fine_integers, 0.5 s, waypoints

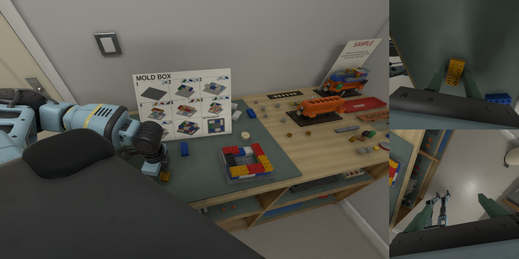R 368 -330 332, 0 0 -100, 0 -100 0, 110. L 301 310 36, 0 0 -100, 91 41 0, 44. Base. Head 33 45. Camera 128 44 565, 59 38 -71, 54 -84 0
36821,-33025,33154,-31395,-10,-54,11000,30087,31019,3581,-17107,-26314,-22,4433,0,0,0,5761,7868

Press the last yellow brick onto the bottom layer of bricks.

36798,-33029,33178,-31419,9,-2,11000,30117,31085,2859,-17002,-26384,-51,4433,5,-8,0,5758,7866
